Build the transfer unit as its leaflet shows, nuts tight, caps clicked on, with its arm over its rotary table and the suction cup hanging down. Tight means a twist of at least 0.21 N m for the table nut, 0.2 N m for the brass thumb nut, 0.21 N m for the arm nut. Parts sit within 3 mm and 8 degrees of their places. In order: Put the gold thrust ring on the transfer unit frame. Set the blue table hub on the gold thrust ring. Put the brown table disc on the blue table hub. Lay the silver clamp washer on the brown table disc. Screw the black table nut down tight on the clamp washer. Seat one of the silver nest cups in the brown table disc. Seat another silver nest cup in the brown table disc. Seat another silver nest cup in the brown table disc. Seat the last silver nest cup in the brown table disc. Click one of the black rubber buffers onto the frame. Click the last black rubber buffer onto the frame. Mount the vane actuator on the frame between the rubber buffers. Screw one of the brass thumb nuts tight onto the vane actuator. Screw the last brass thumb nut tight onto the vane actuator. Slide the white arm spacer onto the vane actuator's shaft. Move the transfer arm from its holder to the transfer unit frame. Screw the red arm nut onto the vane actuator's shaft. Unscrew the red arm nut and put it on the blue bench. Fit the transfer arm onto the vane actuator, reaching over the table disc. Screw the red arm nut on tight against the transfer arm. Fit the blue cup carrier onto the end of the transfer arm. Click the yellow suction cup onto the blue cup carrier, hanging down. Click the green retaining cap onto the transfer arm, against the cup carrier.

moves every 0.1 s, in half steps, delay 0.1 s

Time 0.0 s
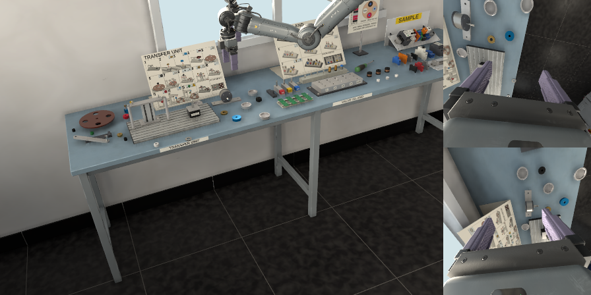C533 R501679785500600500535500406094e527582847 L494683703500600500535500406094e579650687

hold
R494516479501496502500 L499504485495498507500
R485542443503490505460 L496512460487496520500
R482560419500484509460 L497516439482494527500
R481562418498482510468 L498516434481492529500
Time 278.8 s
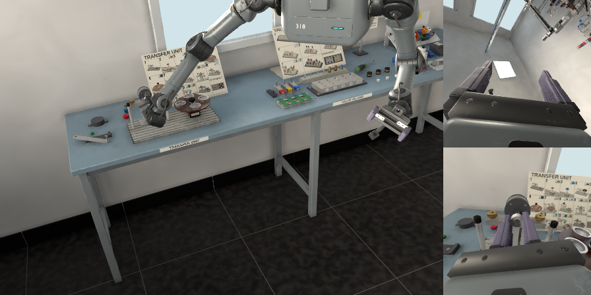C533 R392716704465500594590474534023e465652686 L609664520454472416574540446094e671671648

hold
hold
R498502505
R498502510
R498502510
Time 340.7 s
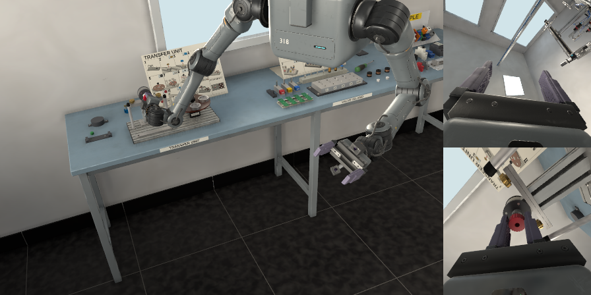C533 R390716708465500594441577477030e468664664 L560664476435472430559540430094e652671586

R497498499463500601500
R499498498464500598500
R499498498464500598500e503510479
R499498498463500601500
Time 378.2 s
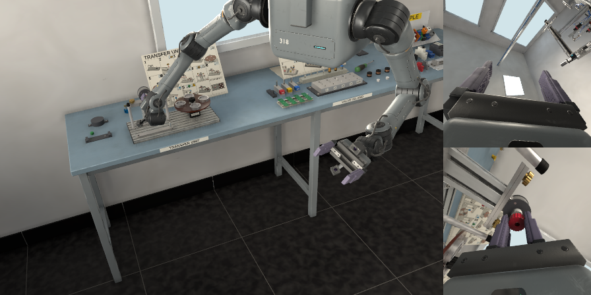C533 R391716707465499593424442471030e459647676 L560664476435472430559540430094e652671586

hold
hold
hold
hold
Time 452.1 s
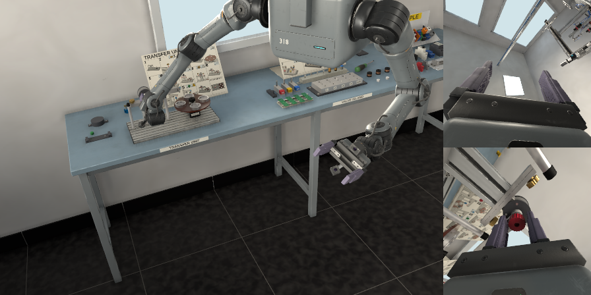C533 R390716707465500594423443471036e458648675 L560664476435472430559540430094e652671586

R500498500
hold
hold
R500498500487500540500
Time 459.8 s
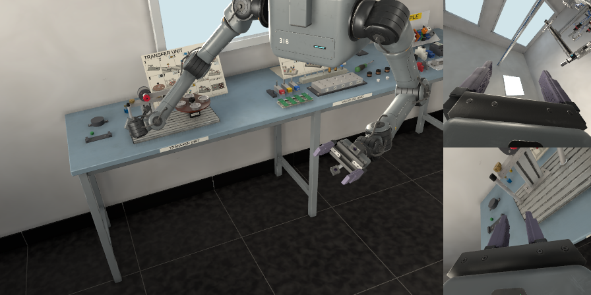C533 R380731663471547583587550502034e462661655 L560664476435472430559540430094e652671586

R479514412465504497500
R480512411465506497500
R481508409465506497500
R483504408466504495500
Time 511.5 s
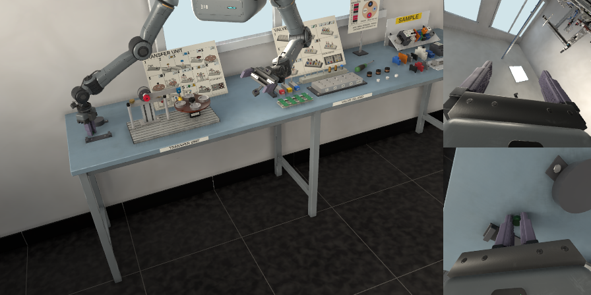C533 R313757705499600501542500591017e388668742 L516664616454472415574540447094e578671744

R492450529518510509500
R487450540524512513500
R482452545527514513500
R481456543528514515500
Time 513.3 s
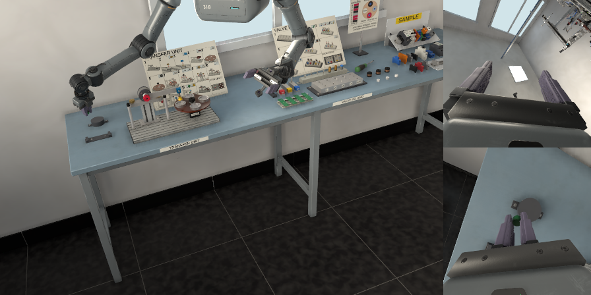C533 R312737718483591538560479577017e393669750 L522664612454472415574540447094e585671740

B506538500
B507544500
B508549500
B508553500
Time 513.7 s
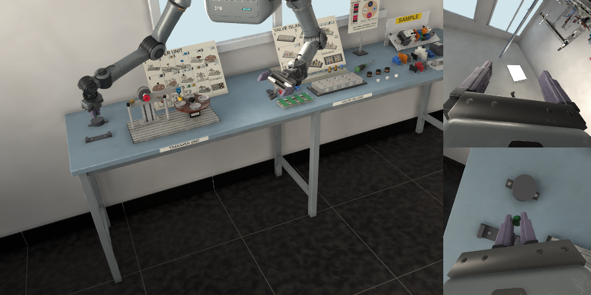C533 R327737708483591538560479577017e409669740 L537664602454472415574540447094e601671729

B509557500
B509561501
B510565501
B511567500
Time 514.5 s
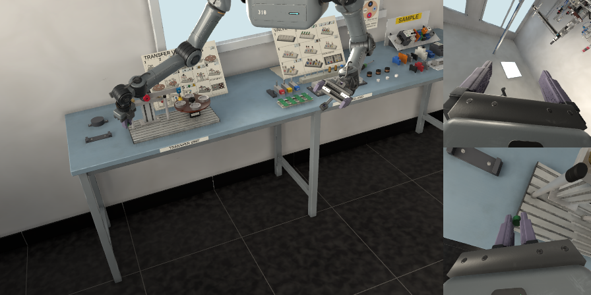C533 R374737677483591538560479577017e458669708 L585664571455472415574540447094e650671697

B511570500
B511569500
B511567500
B510564501
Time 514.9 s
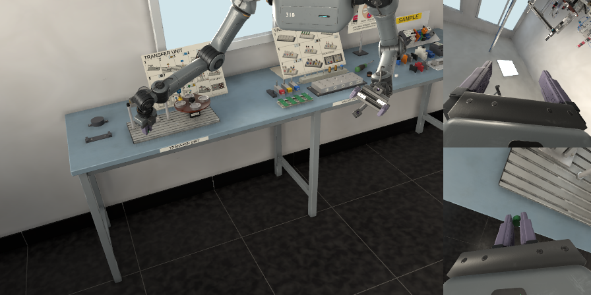C533 R401737659482591538560479577017e484669690 L611664553455472415574540447094e676671680

B509561501
B509558500
R498500501 B509553500
B508549500
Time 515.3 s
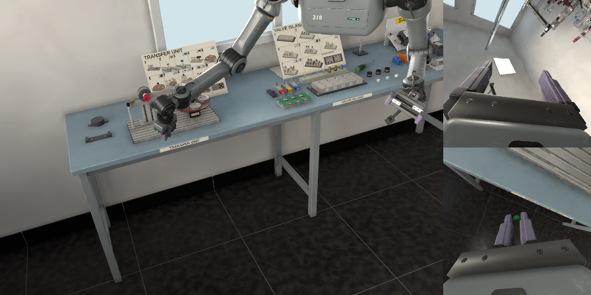C533 R423738644483591538560479577017e505669676 L634664539455472415575540447094e698671666

B507544500
B506538500
B505532500
B504526500
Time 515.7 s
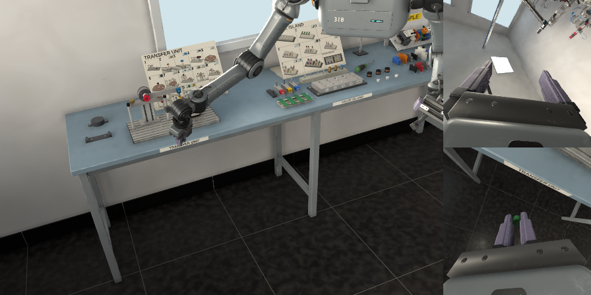C533 R439738634482591538560479577017e520669666 L650664528455472415575540447094e712671657

B503520500
B502514500
hold
hold
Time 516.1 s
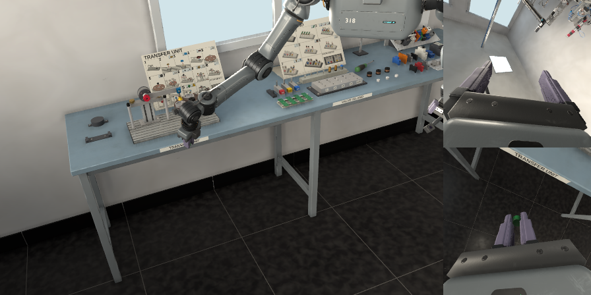C533 R446738629482591538560479577017e525669663 L656664524455472415575540447094e718671653

hold
hold
hold
R499484538512504510500
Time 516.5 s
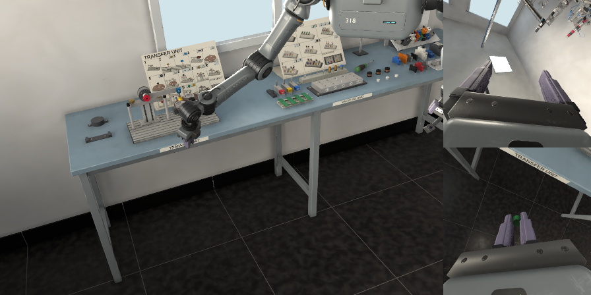C533 R445737630482591538560479577017e525669663 L656664524455472415575540447094e717671653

R497468575521510519500
R497466589522512522500
R497468580524510522500
R495470576524510522500
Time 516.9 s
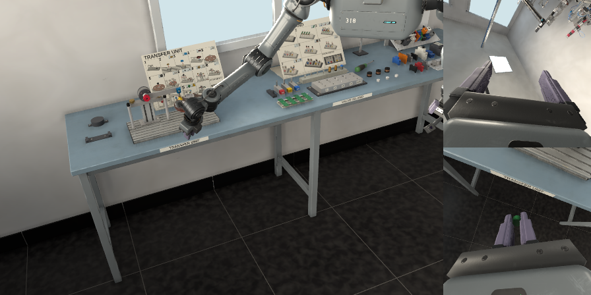C533 R445731645474581552568478570017e524667678 L656664524455472415575540447094e718671653

R494472577524510522500
R492474578524510522500
R491476576522510522500
R490478574522510522500
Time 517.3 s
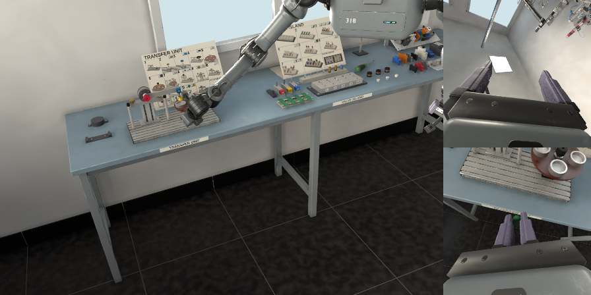C533 R443725661466566567577478561017e520661690 L656664524455472415575540447094e718671653

R488480575522510522500
R486482574522510522500
R486484574522508522500
R484486571523508524500
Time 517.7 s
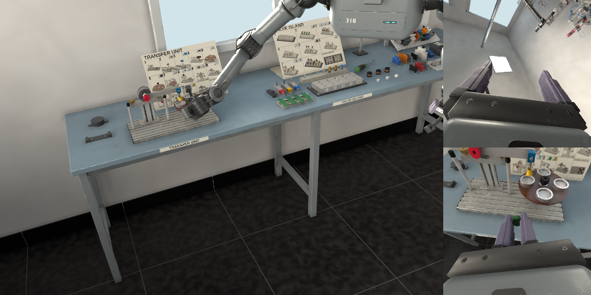C533 R441721678461547579584483551017e515655695 L656664524455472415575540447094e718671653

R482488572523510524500
R482488572522510522500
R482488572522508522500
R480490572522508522500
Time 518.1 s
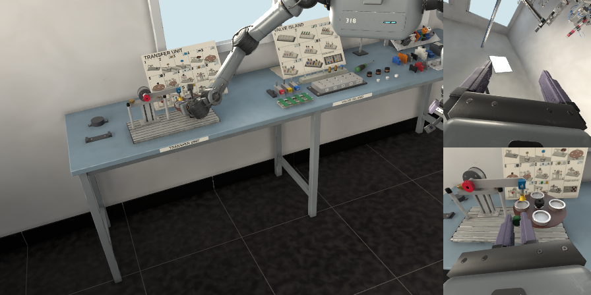C533 R437718694461525589590490543017e512652694 L656664524455472415575540447094e718671653

R480490572522508522500
R479490571521508519500
R480494563517506516500
R487498542509504509500
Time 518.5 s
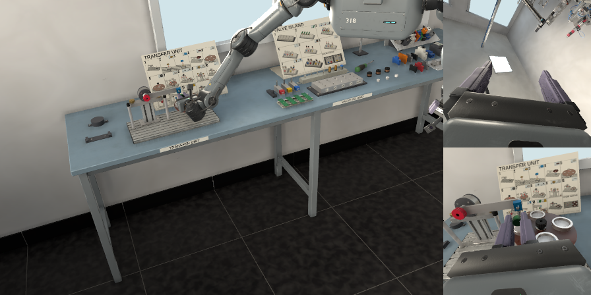C533 R432716710464503593593499536017e511654687 L656664524455472415575540447094e718671653

R495500521
hold
R498500501
hold
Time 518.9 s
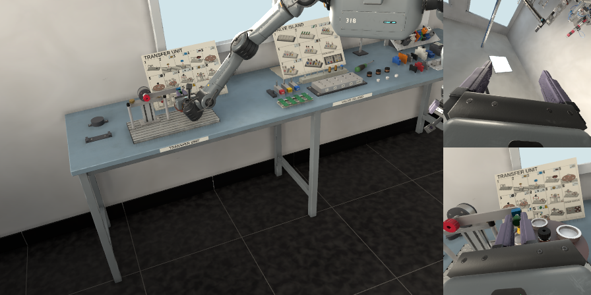C533 R431716714465500594594500535017e512654686 L656664524455472415575540447094e718671653

hold
R498502505
R496504513
R496504513501500502500
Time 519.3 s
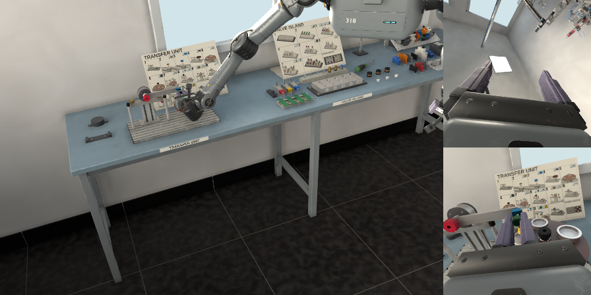C533 R430716715465500594594500535017e512655685 L656664524455472415575540447094e718671653

R496502511
hold
R498502505499498498500
hold
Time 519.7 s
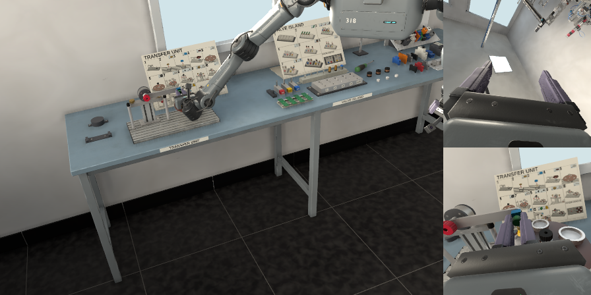C533 R430716717465499594594500535017e512655685 L656664524455472415575540447094e718671653

hold
R496502509
R495502516
R493502517
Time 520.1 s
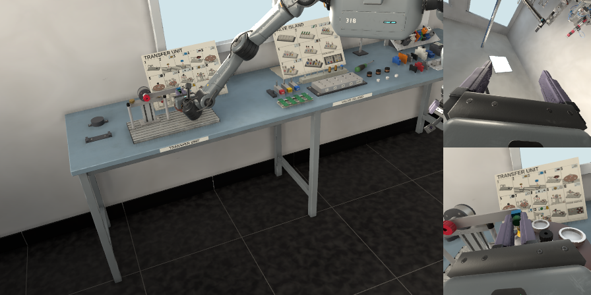C533 R429716718465499594594500535017e512655685 L656664524455472415575540447094e718671653

R492502520
R490502521
R491502522
hold
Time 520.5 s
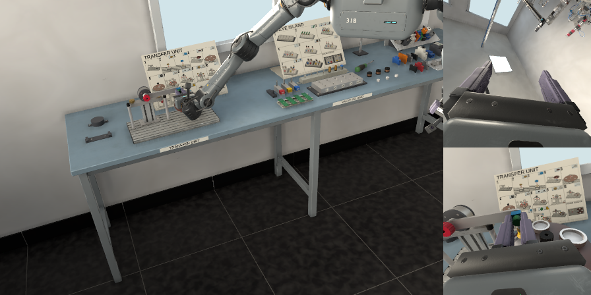C533 R429717718465499594594500535017e512655684 L656664524455472415575540447094e718671653

hold
hold
R496500506
R502500495
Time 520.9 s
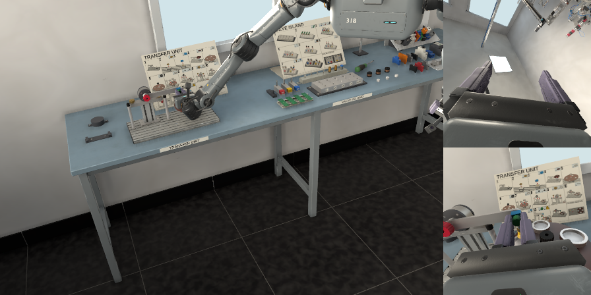C533 R429717719465500594594500535017e512655685 L656664524455472415575540447094e718671653

R502500495
R502500495
hold
hold
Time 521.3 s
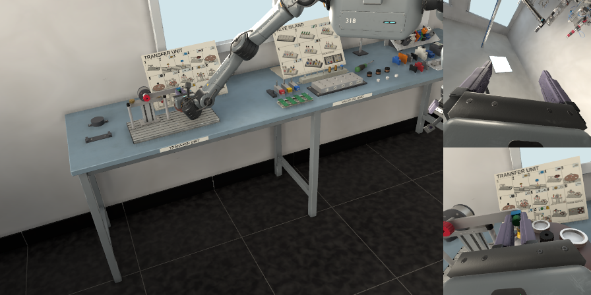C533 R429717718464500593593500536017e512655685 L656664524455472415575540447094e717671653

R501500497
R500500500500500500513
hold
hold
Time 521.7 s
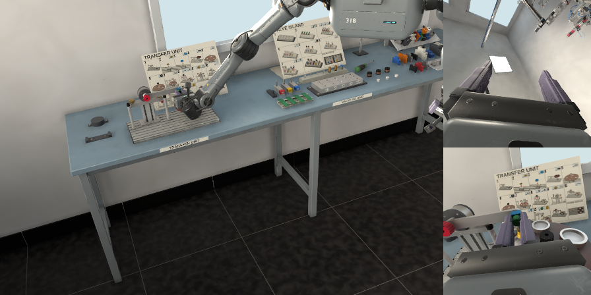C533 R429717718464500593593500536017e512655685 L656664524455472415575540447094e718671653

hold
hold
hold
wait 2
R498500505500500500504
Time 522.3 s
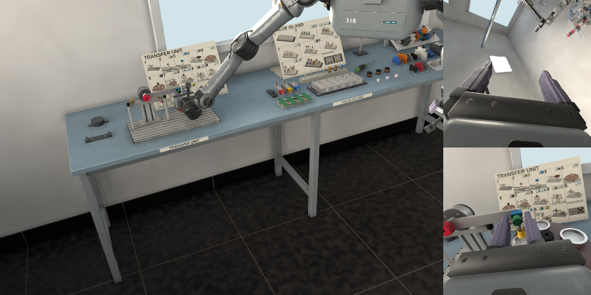C533 R429717718464500593593500536030e512655685 L656664524455472415575540447094e718671653

R497502513
R496502515
R496502513
hold
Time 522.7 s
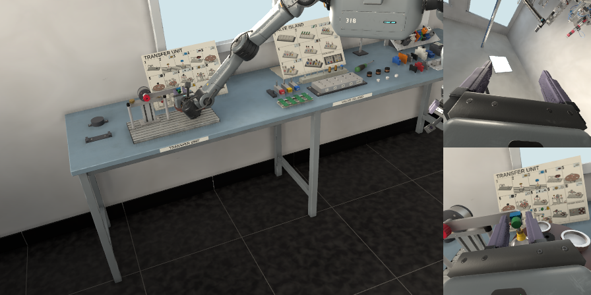C533 R428717721464500593593500536034e512655685 L656664524455472415575540447094e718671653

hold
hold
R501500502500500500497
R500500500500500500496
R500500500
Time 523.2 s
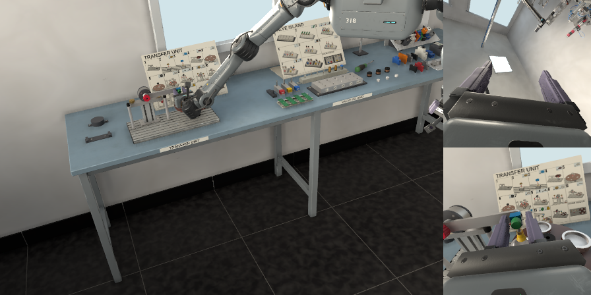C533 R428717721464500593593500536034e512655685 L656664524455472415575540447094e718671653

hold
hold
R500500500500500500497
hold
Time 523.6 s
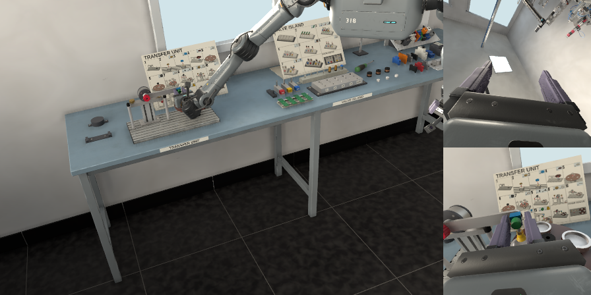C533 R428717721464500593593500536027e512655684 L656664524455472415575540447094e718671653

R500500500500500500497
hold
R500500500500500500497
hold
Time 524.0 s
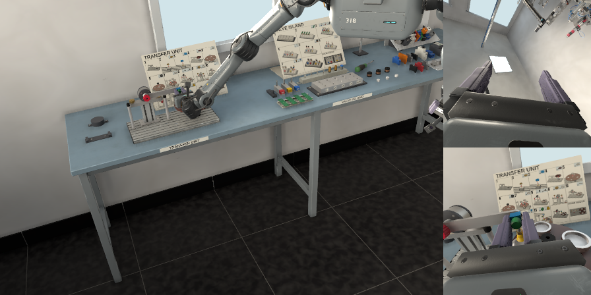C533 R428717721464500593593500536021e512655684 L656664524455472415575540447094e718671653

R500500500500500500497
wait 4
R500500500500500500512
hold
hold
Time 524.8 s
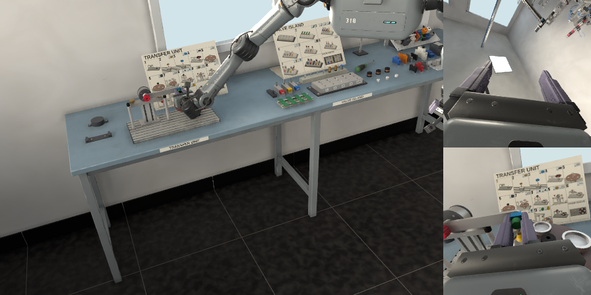C533 R428717721464500593593500536020e512655684 L656664524455472415575540447094e718671653

hold
hold
hold
hold
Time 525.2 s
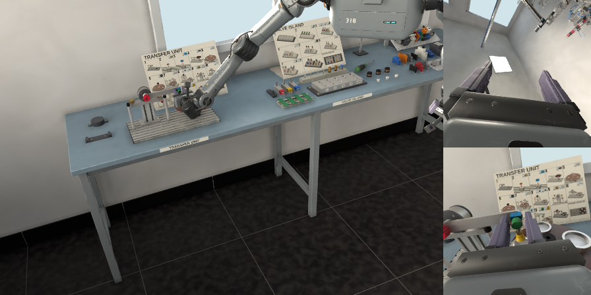C533 R428717721464500593593500536032e512655684 L656664524455472415575540447094e718671653

hold
hold
hold
R509500478
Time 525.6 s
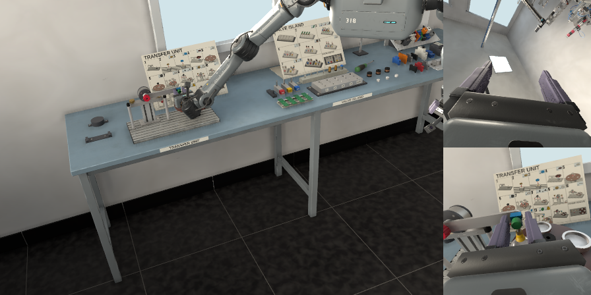C533 R428717721464500593593500536032e512655684 L656664524455472415575540447094e718671653

R518500455500500500528
R522496445
R522490440
R523482435
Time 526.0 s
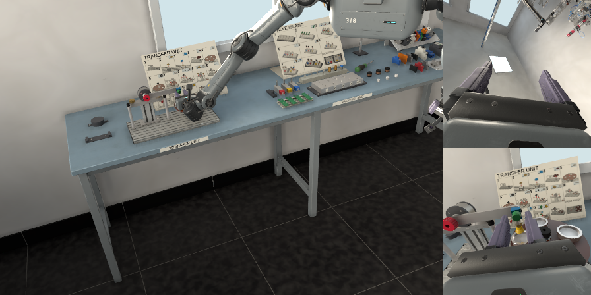C533 R432716712464500593593500536032e511654687 L656664524455472415575540447094e718671653

R524476432
R522478445
R517484458
R510490475
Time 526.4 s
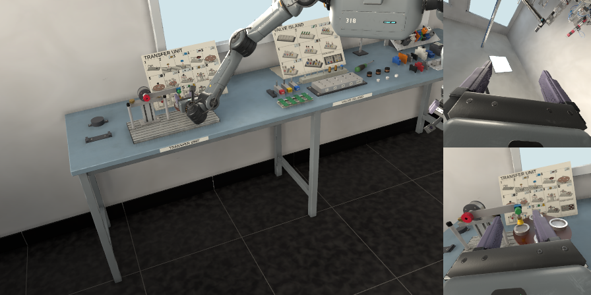C533 R437712698464500593593500536060e509651688 L656664524455472415575540447094e717671653

R504494487
R502496495
hold
hold
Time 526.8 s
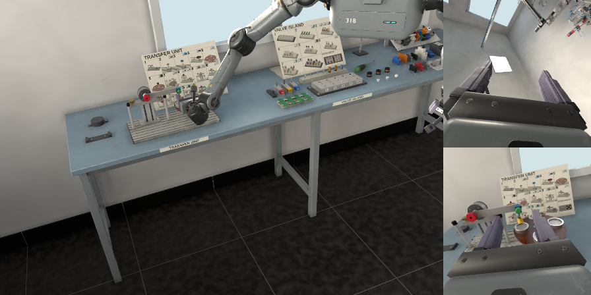C533 R438711696464500593593500536060e509651688 L656664524455472415575540447094e718671653

hold
hold
hold
hold
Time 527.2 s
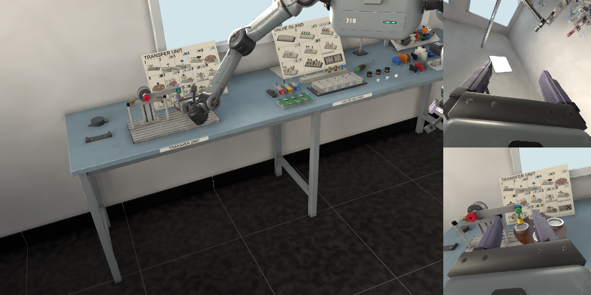C533 R438711696464500593593500536060e509651688 L656664524455472415575540447094e718671653

hold
hold
hold
hold
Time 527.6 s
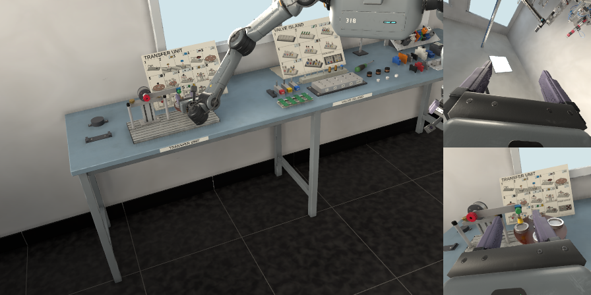C533 R438711696464500593593500536060e509651688 L656664524455472415575540447094e718671653

done
